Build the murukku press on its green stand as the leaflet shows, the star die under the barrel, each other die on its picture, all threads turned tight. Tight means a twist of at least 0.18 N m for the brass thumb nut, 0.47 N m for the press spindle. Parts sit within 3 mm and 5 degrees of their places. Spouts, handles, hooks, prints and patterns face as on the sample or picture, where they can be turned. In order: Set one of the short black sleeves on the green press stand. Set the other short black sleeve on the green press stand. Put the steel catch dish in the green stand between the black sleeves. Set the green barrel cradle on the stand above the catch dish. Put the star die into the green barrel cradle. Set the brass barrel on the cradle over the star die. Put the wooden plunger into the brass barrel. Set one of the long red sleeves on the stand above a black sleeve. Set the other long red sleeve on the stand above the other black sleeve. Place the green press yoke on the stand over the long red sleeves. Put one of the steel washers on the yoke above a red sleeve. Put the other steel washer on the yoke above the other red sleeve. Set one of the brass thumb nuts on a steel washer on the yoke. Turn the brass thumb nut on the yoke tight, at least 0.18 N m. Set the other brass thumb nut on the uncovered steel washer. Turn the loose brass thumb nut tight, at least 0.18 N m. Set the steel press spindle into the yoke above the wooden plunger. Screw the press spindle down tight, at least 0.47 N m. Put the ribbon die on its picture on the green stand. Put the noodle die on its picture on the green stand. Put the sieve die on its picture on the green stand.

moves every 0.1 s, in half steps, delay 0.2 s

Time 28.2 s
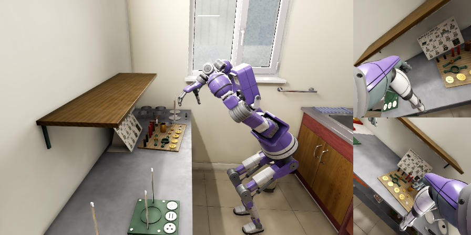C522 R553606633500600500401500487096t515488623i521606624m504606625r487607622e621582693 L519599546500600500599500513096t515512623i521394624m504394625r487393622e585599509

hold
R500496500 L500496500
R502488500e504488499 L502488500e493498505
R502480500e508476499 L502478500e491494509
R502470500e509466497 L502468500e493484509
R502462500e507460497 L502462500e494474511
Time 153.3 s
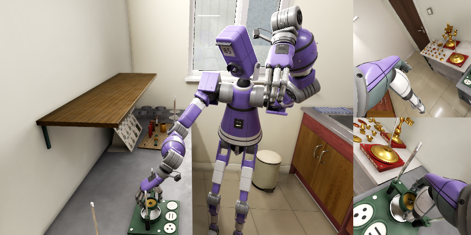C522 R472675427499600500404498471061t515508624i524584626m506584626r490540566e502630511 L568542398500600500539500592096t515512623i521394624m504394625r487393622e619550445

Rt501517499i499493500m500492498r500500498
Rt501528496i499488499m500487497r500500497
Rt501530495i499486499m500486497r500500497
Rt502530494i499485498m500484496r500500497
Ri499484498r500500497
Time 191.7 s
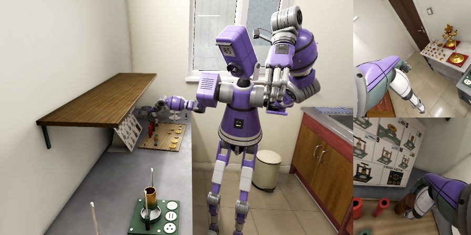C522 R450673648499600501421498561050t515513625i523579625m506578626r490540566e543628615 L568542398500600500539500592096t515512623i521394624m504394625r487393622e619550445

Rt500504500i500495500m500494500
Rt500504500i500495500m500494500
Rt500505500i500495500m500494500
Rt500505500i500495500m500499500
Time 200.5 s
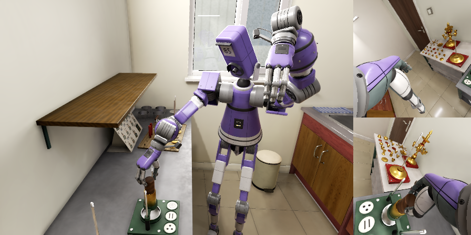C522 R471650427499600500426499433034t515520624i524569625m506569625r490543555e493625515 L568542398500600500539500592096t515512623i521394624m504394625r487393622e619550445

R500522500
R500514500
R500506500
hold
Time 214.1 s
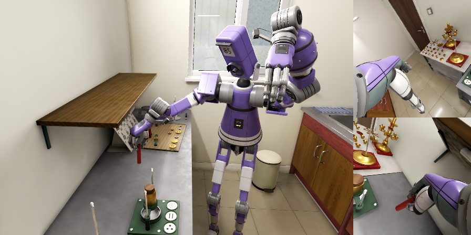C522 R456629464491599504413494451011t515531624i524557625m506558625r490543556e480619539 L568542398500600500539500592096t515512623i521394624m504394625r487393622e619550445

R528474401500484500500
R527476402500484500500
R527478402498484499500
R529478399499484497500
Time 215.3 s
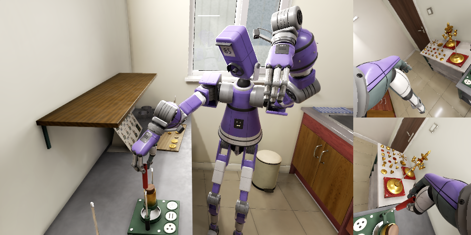C522 R471618409492600504432498427011t514531624i524557625m506558625r490543556e499600494 L568542398500600500539500592096t515512623i521394624m504394625r487393622e619550445

hold
hold
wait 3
R498510499
R497518498503500499500
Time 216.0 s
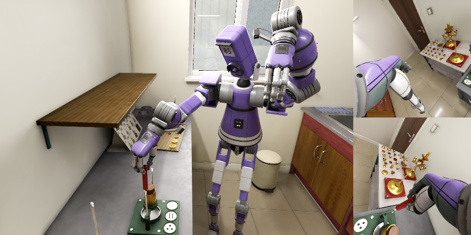C522 R471618409492600504432497427011t514531624i524557625m506558625r490543556e499600494 L568542398500600500539500592096t515512623i521394624m504394625r487393622e619550445

R498518499
R501512498
R500512500
R500510500
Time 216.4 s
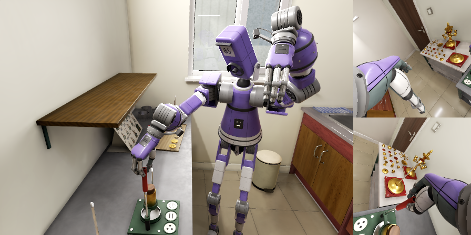C522 R471622409492600505432498426011t514531624i524557625m506558625r490543556e499601494 L568542398500600500539500592096t515512623i521394624m504394625r487393622e619550445

R500506500t502516495i499494498
hold
hold
hold
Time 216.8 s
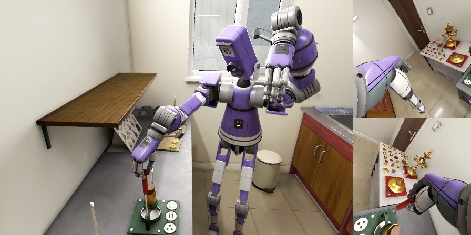C522 R471623409492600505432498426011t514531624i524557625m506558625r490543556e499602494 L568542398500600500539500592096t515512623i521394624m504394625r487393622e619550445

R500516500
R500536500
R500552500
R500562500
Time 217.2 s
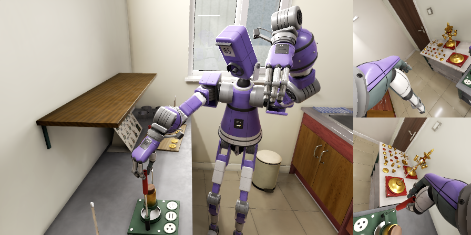C522 R471627409492600505432498426011t515531624i524557625m506558625r490543556e500604495 L568542398500600500539500592096t515512623i521394624m504394625r487393622e619550445

R502568501
R500564500
R500564500
R500562500
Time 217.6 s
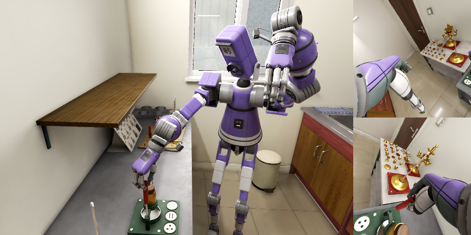C522 R471641409492600505432498427011t515531624i524557625m506558625r490543556e501611497 L568542398500600500539500592096t515512623i521394624m504394625r487393622e619550445

R500552500e503514507
R502536501
R502522501
R500516500
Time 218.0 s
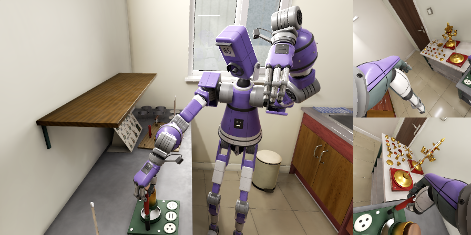C522 R471651409492600505432498426011t515532624i524557625m506558625r490543556e502615498 L568542398500600500539500592096t515512623i521394624m504394625r487393622e619550445

R500508500
hold
hold
hold
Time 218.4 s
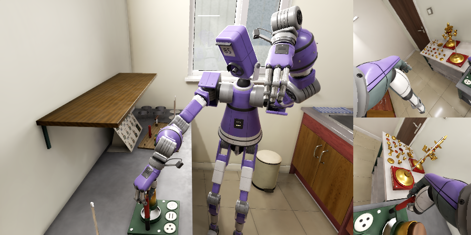C522 R471654409492600505432498426011t515532624i524558625m506558625r490543556e502616499 L568542398500600500539500592096t515512623i521394624m504394625r487393622e619550445

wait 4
Rt501508498i499496499m500496498
Rt500501500i500499500m500499500
Rt500499500i500501500m500501500
Rt500499500i500502500m500501500
Rt500498500i500502500m500502500
Rt500498500i500503500m500503500
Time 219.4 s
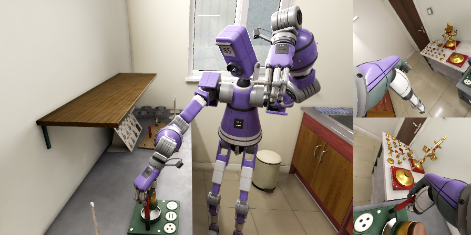C522 R471654409492600505432498426015t515530624i524560625m506560625r490543556e502616499 L568542398500600500539500592096t515512623i521394624m504394625r487393622e619550445

Rt500492500i500510500m500510500r500499504
Ri500511500m500511500r500499505
Rr500499505
Rm500503500r500499505
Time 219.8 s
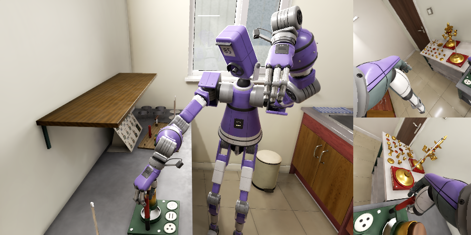C522 R471654409492600505432498426033t514523624i524570625m506571625r490542560e502616499 L568542398500600500539500592096t515512623i521394624m504394625r487393622e619550445

Rr500499505
Rr500499504
hold
hold
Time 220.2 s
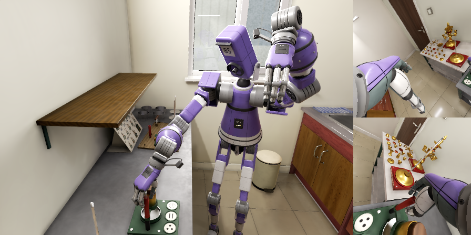C522 R471654409492600505432498426035t514521624i524572625m506572625r490541566e502616499 L568542398500600500539500592096t515512623i521394624m504394625r487393622e619550445

R500482500
R502464501
R500446500
R498440503501502498500t501499500i499501500m500501500
R494444520501504498500
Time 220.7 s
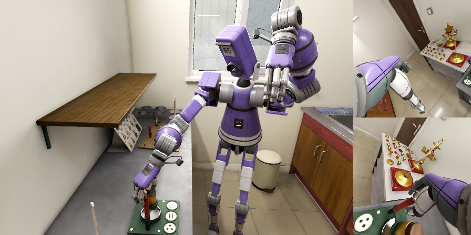C522 R471649409492600505432498426036t514521624i524572625m506572625r490540566e501614498 L568542398500600500539500592096t515512623i521394624m504394625r487393622e619550445

R485452540500508500500
R476458568498512499500
R472464588499516497500
R472476602501518498500
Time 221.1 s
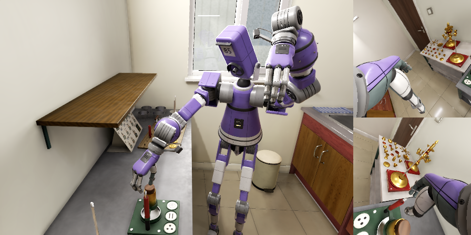C522 R468636417493600505428498431037t515521624i523573625m506573626r490540566e495613503 L568542398500600500539500592096t515512623i521394624m504394625r487393622e619550445

R475490606502518497500e458522577
R478504608501518496500e460522584
R480512609501518496500
R483518607502518497500
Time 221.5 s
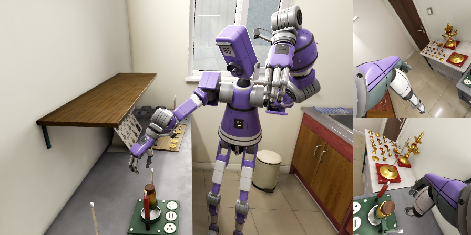C522 R463633437495600505420499440037t515520624i523573625m506573626r490540566e486618520 L568542398500600500539500592096t515512623i521394624m504394625r487393622e619550445

R485524608502518497500
R485526608502516497500
R483526607502516497500
R483522607502518497500
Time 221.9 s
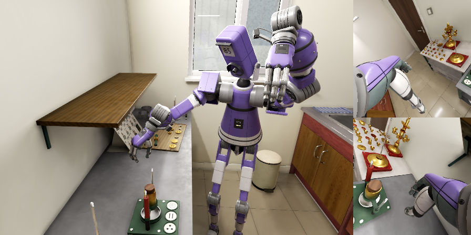C522 R460637461498600506413501450037t515520624i523573625m506573625r490540566e482623540 L568542398500600500539500592096t515512623i521394624m504394625r487393622e619550445

R482518609502518497500
R483514607502518497500
R483514607501520498500
R483514607501520498500
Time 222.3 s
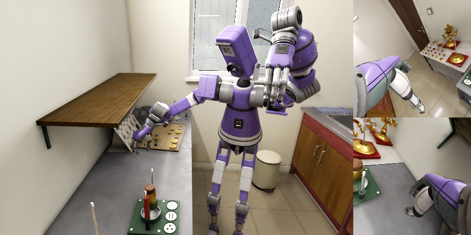C522 R456641488501600506407503464037t515520624i523573625m506573625r490540566e481622563 L568542398500600500539500592096t515512623i521394624m504394625r487393622e619550445

R485516608501520498500
R487518609503520499500
R485518608503520499500
R485518608503518499500
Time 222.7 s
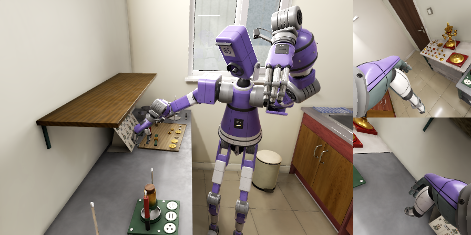C522 R452644511502600506403503478037t515520624i523573625m506573626r490540566e489625582 L568542398500600500539500592096t515512623i521394624m504394625r487393622e619550445

R486518611503518499500
R487516612503520499500
R488514608503520499500
R491514607502518501500
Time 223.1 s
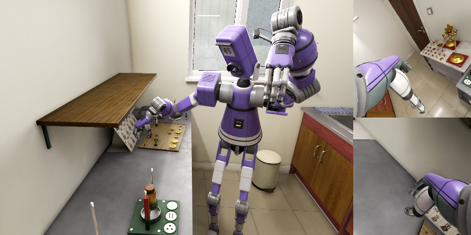C522 R450648535503600506400504492037t515520624i523573625m506573625r490540566e504631595 L568542398500600500539500592096t515512623i521394624m504394625r487393622e619550445

R494514609502518501500e566506545
R497514611503518502500e567502543
R498516610502518504500e568502536
R500518608502520504500
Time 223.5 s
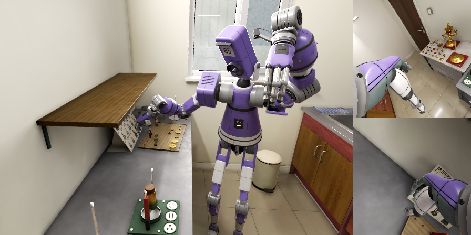C522 R448650556504600507400503504037t515520624i523573625m506573626r490540566e518633604 L568542398500600500539500592096t515512623i521394624m504394625r487393622e619550445

R500518611502520504500
R501518607502518504500
R501518607502518501500
R501520607502518501500
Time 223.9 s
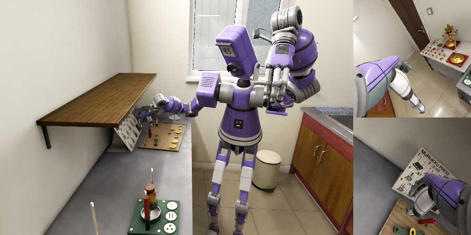C522 R448654581502600507402501518037t515520624i523573625m506573626r490540566e532633610 L568542398500600500539500592096t515512623i521394624m504394625r487393622e619550445

R500522604502518504500
R501522602504518505500
R501522592503516502500
R500522568502512501500
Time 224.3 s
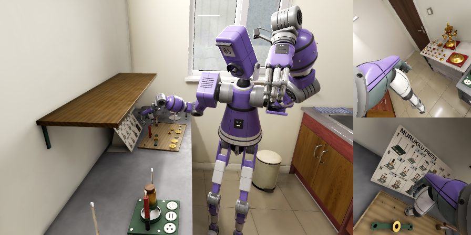C522 R448658604501600508405499531037t515520624i523573625m506573626r490540566e541633612 L568542398500600500539500592096t515512623i521394624m504394625r487393622e619550445

R500520543502508501500
R501512520
hold
hold
